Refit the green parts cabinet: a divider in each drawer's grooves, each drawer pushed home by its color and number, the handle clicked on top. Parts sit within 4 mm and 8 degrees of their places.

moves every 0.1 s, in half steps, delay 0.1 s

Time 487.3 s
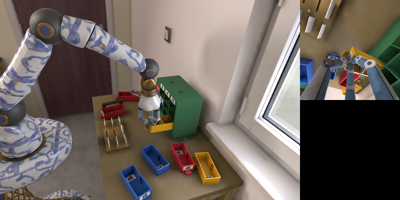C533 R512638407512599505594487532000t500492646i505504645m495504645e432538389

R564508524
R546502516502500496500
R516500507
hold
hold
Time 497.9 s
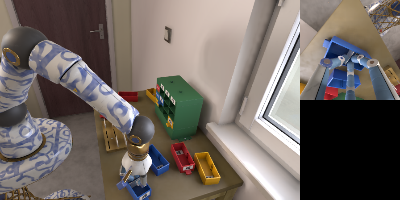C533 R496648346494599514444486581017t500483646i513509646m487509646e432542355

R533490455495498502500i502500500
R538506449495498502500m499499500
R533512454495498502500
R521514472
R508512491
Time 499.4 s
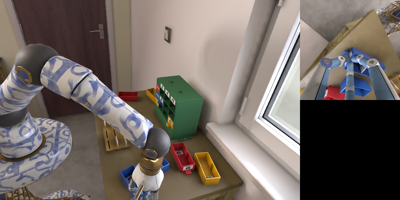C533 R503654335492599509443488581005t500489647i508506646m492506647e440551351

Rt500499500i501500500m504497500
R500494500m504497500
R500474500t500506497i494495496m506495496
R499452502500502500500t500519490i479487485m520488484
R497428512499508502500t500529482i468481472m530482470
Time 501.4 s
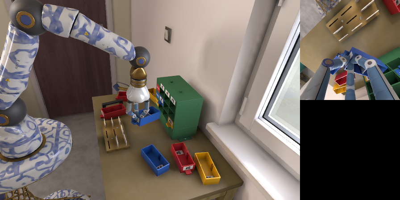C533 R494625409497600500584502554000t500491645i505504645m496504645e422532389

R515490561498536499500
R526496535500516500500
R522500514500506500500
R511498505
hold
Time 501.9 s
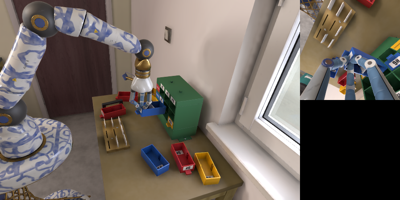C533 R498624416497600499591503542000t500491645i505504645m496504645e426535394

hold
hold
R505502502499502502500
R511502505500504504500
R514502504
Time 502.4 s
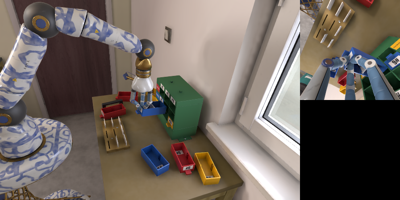C533 R500624416496600500591504541000t500491645i505504645m496504645e427536394

R511498500
R508494497501502498500
R508492497502506496500
R509502504504512491500
R512514516506514485500
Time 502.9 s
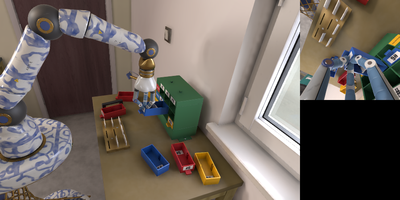C533 R503624417500600502594500535000t500491645i506504645m496504645e428536394

R519522526506514481500
R529524528507512479500
R550516526505508485500
R562506523503502493500
R546504516502500496500
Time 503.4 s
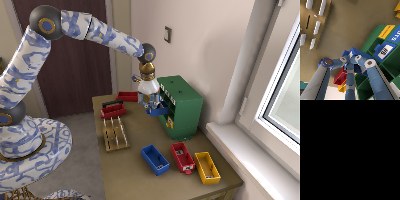C533 R514628423511599505595488529000t500491645i506504645m496504645e431539397

hold
R500498500i468481469
hold
Rt500522486i474484478m525484477
R502498501t500508496i490494494m510494494
Rt500499500i501500500m499500500
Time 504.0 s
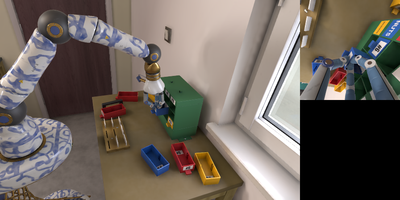C533 R515628424512599505595487528000t500491646i506504645m495504645e433540397

R502498501t500499500i501501500m499501500
R502496501t500499499i501501499m499501499
R500488500t500499499i501501499m499501499
R498480499t500498499i502501499m498501499
R495474498
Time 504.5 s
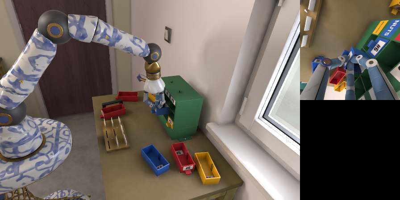C533 R515627424513599505595486528005t500488646i508506645m493506646e432540397

R487476494502500496500i501500500
R465492489501498494500i502501501m496501501
R446514483501498492500t500499501i503501502m496501501
R452546485502498490500m496501501
R472568490502498490500
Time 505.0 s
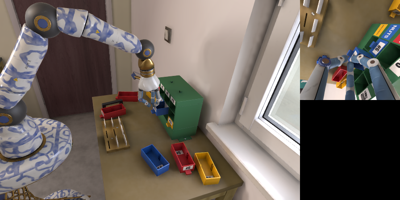C533 R507626421518598507594481529011t500486646i511507646m489507646e423533394

R501552498501498492500
R525520507503500493500i501500500
R557502519505500489500
R578500526505500485500
R567502523503500488500i501503501
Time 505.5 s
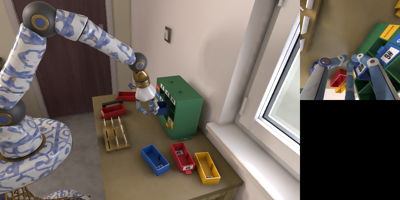C533 R516634424528596510591470529012t500485646i512505646m487506646e429537396

R540500513503500493500i501504501m500501501
R517500505i501505501
Rm500502501
Ri502507502
Ri502508503
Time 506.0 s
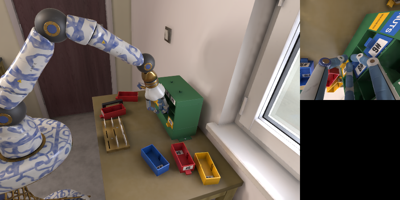C533 R521634425531594511590467529012t500485646i512504645m487506646e431539397

R500498500t500498500i504510503m498505501
R481494494
R457492483499500502500i504511502m497505501
R430498465497500507500m499502500
R413506449494500513500i500498499m500499499
R408514440494500519500i499495499
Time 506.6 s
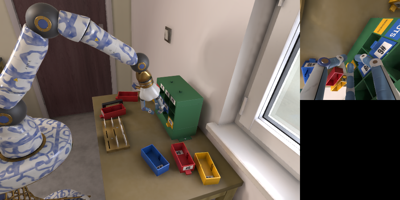C533 R510634420528595510591470530022t500483646i516515648m485511647e423533393

R408520436492500523500
R408522436492500523500i499497499m500499500
R407522433492500523500
R407522433493500525500
R415528439492500523500
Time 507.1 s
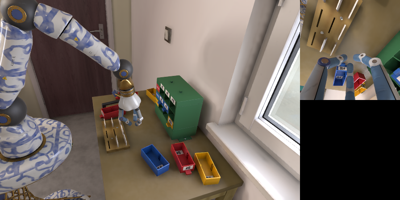C533 R483640402509600504595491531018t500483646i515509646m485509647e414528387

R440542456495500517500
R466554474
R487552490498500505500
R495538498
R498520499
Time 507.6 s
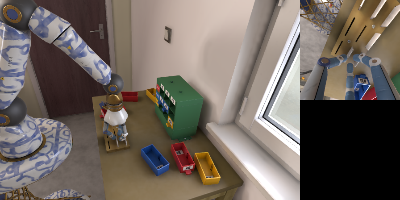C533 R474651396500600501595499531018t500483646i515509646m485509647e418530387

R500510500
R500504500
hold
hold
R498500499t500505500i496498500m504498500
R498502499
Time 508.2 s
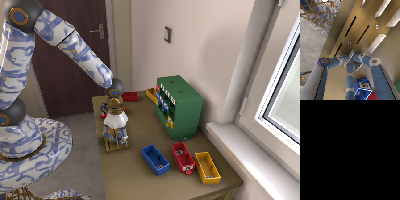C533 R474653396500600501595500531017t500484647i514509646m486508647e419530387

R500502500501500498500t500505500i496498500m504497500
R500502500t500505500i496497500m504497500
Rt500505500i496497500m504497500
R500496500t500500499i496497500m505497500
R500480500t500499500i495497500m500500499
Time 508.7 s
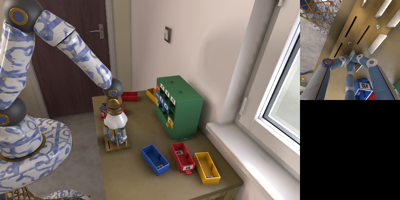C533 R474653396501600501595499531006t500490647i510506647m490506647e418530387

R500458500i495496499
R506434496500506500500t500502499i499499499m503498499
R517426490502518501500t500509496i493496495m510494495
R541446476503538499500t500514493i488492491m517490491
R563476462505558498500t500517491i483489487m519488487
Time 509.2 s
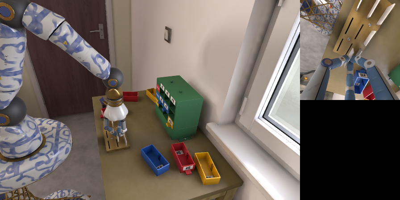C533 R477639394501600502598498522002t500489647i506504646m493505646e412527385

R572496455507568499500t500515491i483489487
R573500453507570499500
R571500457506570496500
R571502457506570496500t500514492
R574502456507570499500
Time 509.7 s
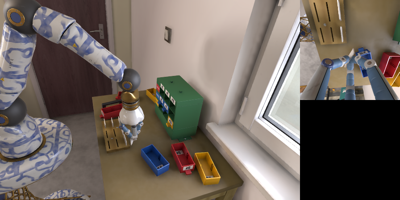C533 R495638383505600506592497461000t500490646i506504646m495504646e424532384

R571502457509568500500
R566506459509564500500
R556510466507554499500
R536520478505534498500
R515524491
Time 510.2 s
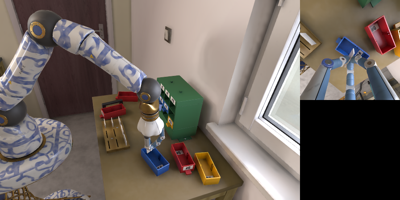C533 R512640372509599509557502418000t500490646i506504646m495504646e436540383

R503518497501504498500
R500510500
hold
hold
hold
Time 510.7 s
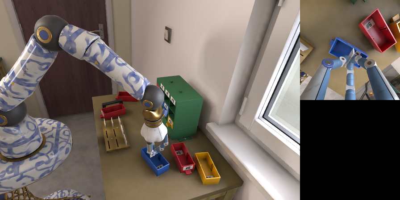C533 R513643372510599510554502416000t500490646i506504646m495504646e437541383

R500502500500502500500
R498504499500506500500
R498508499
R498510499
R496510498
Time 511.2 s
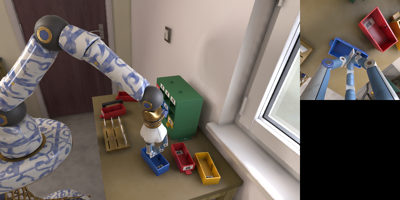C533 R513645372510599509552503415000t500490646i506504646m495504646e438542383

R495508498499500502500
R500510500494500508500
R507518503489500515500e529528528
R508530508486500511500
R504538506483500504500i483490488
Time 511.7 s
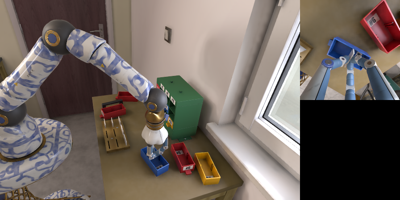C533 R513650372503600501552500415000t500490646i506504646m495504646e442546387

R498536504476502494500
R498528504475502487500
R498514504483500488500
hold
hold
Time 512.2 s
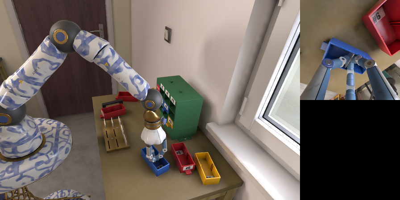C533 R513654372509599488551485415000t500491646i506504646m495504646e441546395

Rm517488487
Rt500510495i487492491m513491491
R500504500t500504498i495497497m505497497
R500502500t500499500i501500500m499500500
Rt500499500i501500500m499500500
R501498498t500498500i501500500m498500500
R499490497t500498500i501501500m498501500
R498480499t500494500i505503500m493503500
R499472502t500493500i506503500
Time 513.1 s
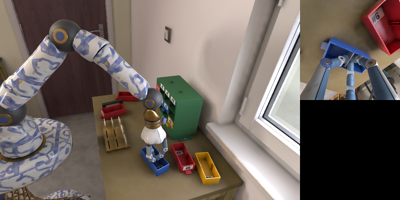C533 R513652372509599488551485415007t500486646i509506646m492506646e440545395

R498468505t500496500m494502500
R482478525t500499500i504501500
R468492547501498503500
R464502556501496503500
R468510547
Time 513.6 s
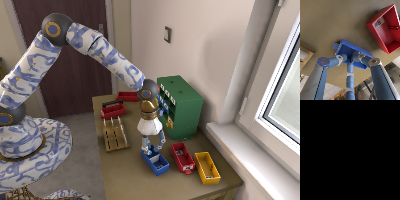C533 R508648380509599488552485416018t500482646i514508646m486508646e434541398

R481514529500498500500
R493514512
R499508502
hold
hold
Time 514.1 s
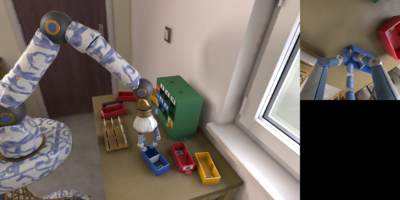C533 R505650384509599488553485417018t500482646i515508646m486508646e433541400

hold
R502510501502500501500t500502500i498499500m501499500
R501518503t500504500i496498500m503498500
R501516503t500504500
R499510502t500504500i496498500m503498500
Rt500504500i497498500m503498500
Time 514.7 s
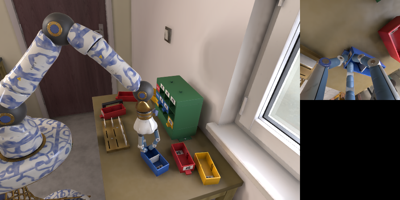C533 R506653385509599489553486416010t500486646i511507646m489507646e435542400

R500504500t500504501i497498501m502498501
Rt500504501i497497501m502498501
R500496500t500499500i501500500m503497500
R500474500m504497500
R500448500499498502500t500501499i499498499
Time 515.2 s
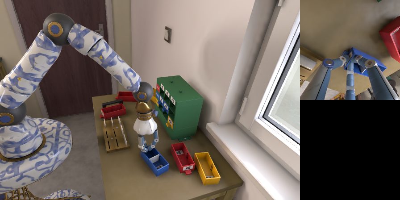C533 R506652385509599489553486417005t500487647i508506647m493505647e434542400

R496422505501488503500t500516493i484490490m514491490
R492414514502474505500t500527485i471483478m526484477
R487430525500454509500t500533477i464478465m534480464
R485454535501438512500m532480466
R481468539503430514500
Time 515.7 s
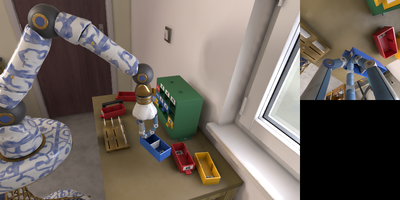C533 R503634390506600492577491437000t500491646i505504645m495504646e426535396

R480468541503428512500i467480467
R480470541506428511500
R482470542507430510500
R485472539507432510500
R491474540508436508500
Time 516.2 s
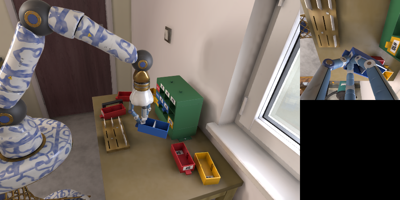C533 R498627400499600498600500491000t500491646i505504645m495504646e423533393

R510482533507456505500
R525490522503478503500
R523496512501492503500
R511498505
R502498501501500498500
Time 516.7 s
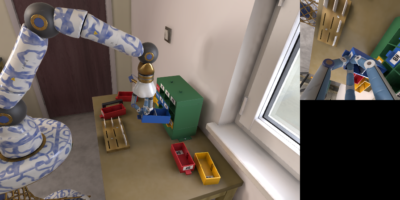C533 R501624406495600500598505519000t500491646i505504645m495504646e427535394

hold
hold
R500500500
hold
R505500502500496504500
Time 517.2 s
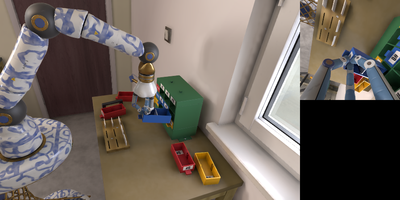C533 R501624406496600500598504519000t500491646i505504645m495504646e427535394

R510502507499494508500
R513502506
R511498505499498502500
R506492507501496498500
R503492508501494494500
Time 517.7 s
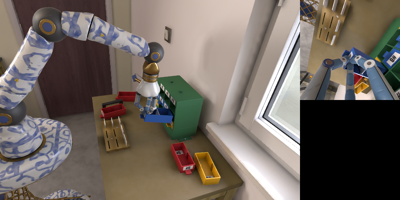C533 R504623408493600499597507522000t500491646i505504645m495504646e431538395

R508502501503490488500
R518514495505488485500
R530522491504486480500
R540524494505488478500
R555516504505492485500
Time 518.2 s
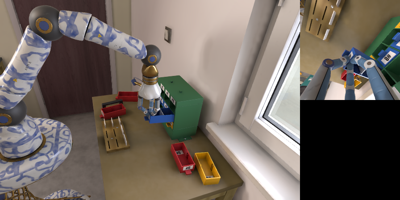C533 R511628407508600503594492533000t500491646i505504645m495503646e430537393

R565506516
R546502514m532481467
R517502505
hold
R500498500501500498500
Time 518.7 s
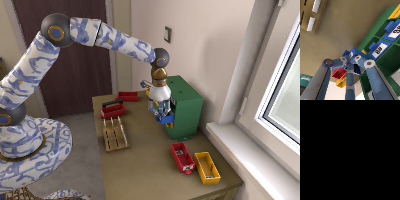C533 R519628409509600504594490534000t500491646i505504645m495504646e436542395

R500498500t500524485i474484477m526484477
R500498500t500509496i490494494m510494494
Rt500499500i501500500m499500500
R502498501t500499500m499501500
R502496501t500499499i501501499m499501499
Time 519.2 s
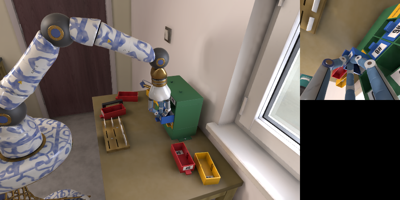C533 R519628410510599504594490534003t500488648i507505646m493505647e436542395

R500488500t500499499i501501499m499501499
R498480499t500497499i504502500m496502500
R495474498501502498500t500496499i505501500m496502500
R486476496502502495500t500497500i505501501m496502501
R465492489504502491500t500499500
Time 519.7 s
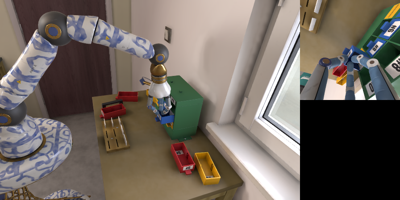C533 R518623409513599505594486533012t500484646i511507646m489507646e433539394

R446514483505502489500
R453546484505504489500m499500500
R474568489503504488500m499500500
R503552499502502490500
R525520507503500493500
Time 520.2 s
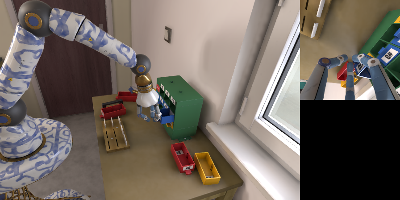C533 R511634406522597508593477530014t500484646i512507646m488508647e425534391

R556502518505500489500
R578500526505500485500
R567502523503500488500
R540502513503500493500i501503501
R517500505i501503501
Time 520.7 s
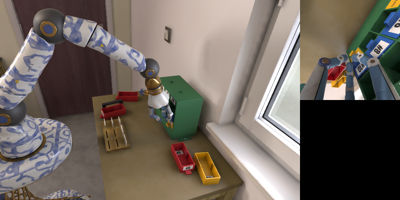C533 R525634411530595511590468529013t500485646i512505646m487506646e433539393

Ri501504501m500502500
R504500502
Ri501507502m500504501
R500498500t500498500i503509502m498506501
R480496496i504510502
R457492494i504510502m498506501
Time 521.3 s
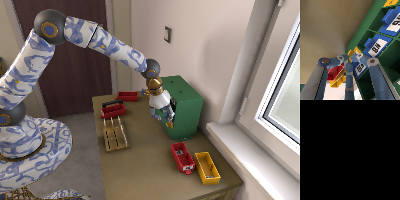C533 R523634411531594511590467529019t500483646i514511647m486510647e432538392

R428496501498500505500i503505501
R405502513495500511500i500498500m500499500
R397510527495500517500i499496499
R396514533494500519500i499496499
R397518536494500519500
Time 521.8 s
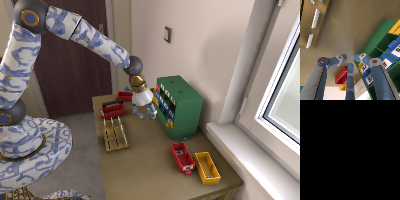C533 R498636416521597508593478530019t500483646i515510647m485510647e419531393

R394518537494500519500m500499500
R394518537494500519500
R397518536494500519500
R400520535494500519500
R407524533495500517500
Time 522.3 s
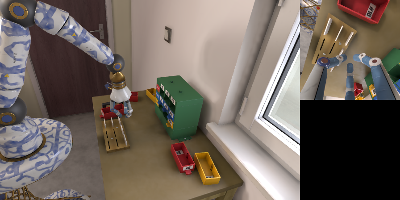C533 R471641426506600502595494531019t500483646i515509646m485509647e410528396

R436540522496500514500
R467552512
R488550503500500504500
R496536500
R500520500
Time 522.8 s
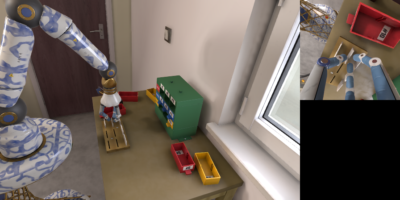C533 R464651428501600501595499531019t500483646i515509646m485509647e413530400

R500508500
R500502500
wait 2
R500500500t500505500i496497500m505497500
R500502500
R500502500501500498500m505497500
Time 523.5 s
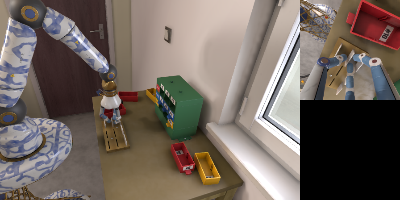C533 R464653428500600501595499531013t500486647i513507647m488507647e414530400

Rt500505500i496498500m505497499
Rt500505500i496498500m505497499
R500496500i496498500m505497500
R500480500t500499500i495497500m500499500
R500460500i495496499
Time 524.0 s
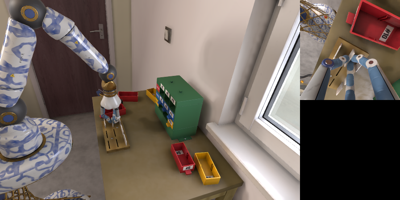C533 R464651428501600502595498531004t500489648i509506647m492505648e413530399

R501438507t500501499i497497499m501498499
R505428519500502500500t500509496i493495495m510494495
R511446551502506501500t500515493i487492491m517491490
R517474580504510502500t500518491i482490487m521488486
R522492599505512504500i483490487
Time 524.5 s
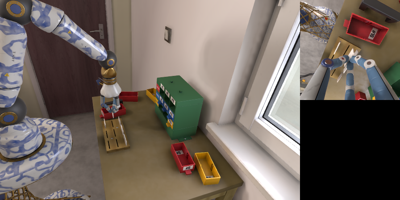C533 R465638436501600503596498528000t500490647i506504646m494504646e409528399

R521500601505514502500
R521502601507514503500
R521502601507514503500
R524500600508514501500e525534557
R521500601506512501500e523538556
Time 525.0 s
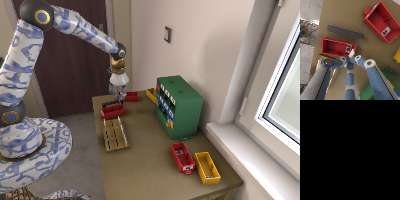C533 R472638465499600508599500514000t500491647i506504646m495504646e418537413

R521502601506512501500e526542555
R523504597507514503500
R520506589507512503500
R515512574506510501500
R510520548504506500500
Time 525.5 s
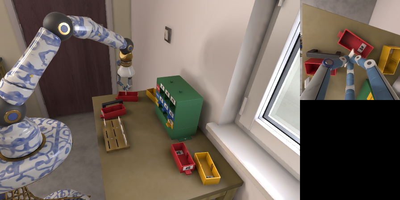C533 R477639489497599512600502504000t500491647i506504646m495504646e425549427

R505526519
R503520503
hold
R501502498
hold
